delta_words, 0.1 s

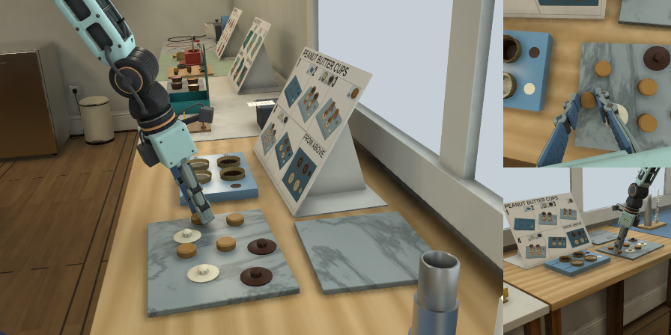R -119 398 845, 27 95 16, 50 0 -87, 31. Camera 436, -2 36 93, 100 5 0

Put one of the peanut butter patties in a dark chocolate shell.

R up 9 tipaway 0 close 2
